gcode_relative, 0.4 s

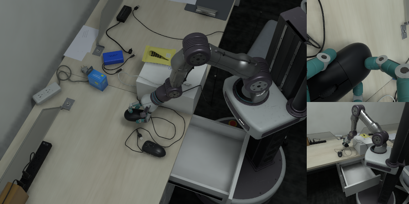R 502 -159 825, 66 -24 -72, 3 -94 34, 47, tips 0 -38 123, 15 9 118, -30 18 123. Camera 763 677 2280, -21 -49 -84, -91 41 -2

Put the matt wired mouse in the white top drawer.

G91 G1 X-45.9 Y62.1 Z27.1 A1.6 B4.6 C6.4 S32.1
